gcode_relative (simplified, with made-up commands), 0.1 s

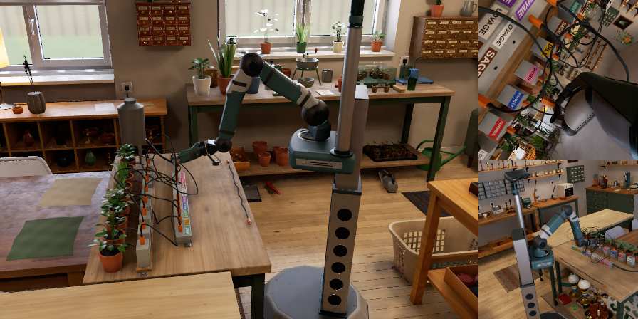R 655 148 174, 89 -35 -28, 36 93 0, 0, tips 15 37 106, 19 51 108, 7 45 63. Base. Camera -10 1789 909, 20 -90 -39, -98 -22 1

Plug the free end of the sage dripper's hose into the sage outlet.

G91 G1 X-0.1 Y0.3 Z-14.9 A0.6 B-0.3 C-0.1 S0.0
M100 (thumb) 0.0 -4.0 3.0
M100 (index) -1.0 4.0 3.0
